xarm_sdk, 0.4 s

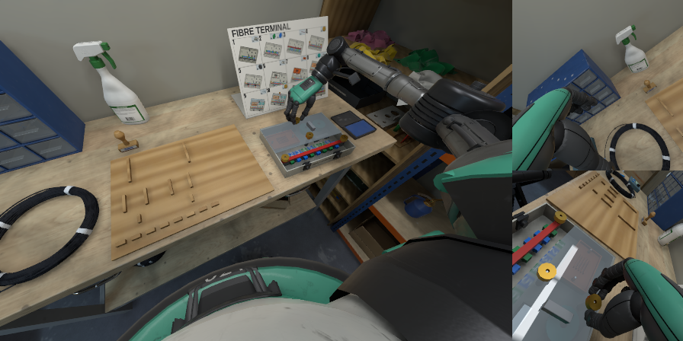R 538 -328 963, 0 0 -100, -11 99 0, 21, tips 16 29 124, 24 64 126, 6 65 125, -10 40 66, -22 39 59. L 362 379 1301, 0 -1 -100, -99 -16 0, 96, tips 15 12 123, 21 -106 124, 4 -106 125, -13 -107 122, -28 -104 102. Base. Head -18 52. Camera 96 -22 1363, 54 -19 -82, -30 -95 2
right.set_servo_cartesian([538.0, -328.3, 962.9, -179.9, 0.2, -173.6])
right.set_gripper_position(186)
right.move_thumb(15.5, 28.7, 124.0)
right.move_index(23.9, 64.3, 125.7)
right.move_middle(6.1, 65.2, 125.3)
right.move_ring(-9.7, 40.5, 66.2)
right.move_little(-21.5, 38.6, 59.3)
left.set_servo_cartesian([361.8, 378.9, 1301.1, 180.0, -0.4, -80.6])
left.set_gripper_position(850)
left.move_thumb(15.1, 12.0, 123.1)
left.move_index(21.1, -105.7, 124.2)
left.move_middle(4.0, -106.2, 125.3)
left.move_ring(-12.5, -106.9, 121.5)
left.move_little(-28.1, -104.4, 102.2)
base.move(0.0, 0.0, 0.0)
head.move(-17.6, 51.9)

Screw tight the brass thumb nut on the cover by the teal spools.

right.set_servo_cartesian([535.9, -328.2, 963.0, -180.2, -0.5, -221.8])
right.set_gripper_position(12)
right.move_thumb(17.0, 47.7, 117.4)
right.move_index(21.7, 52.5, 121.7)
right.move_middle(6.1, 55.5, 121.1)
right.move_ring(-9.7, 40.5, 61.1)
right.move_little(-20.5, 39.1, 56.3)
left.set_servo_cartesian([361.1, 377.9, 1301.5, 180.0, -0.4, -80.6])
base.move(-0.1, -0.1, 0.0)
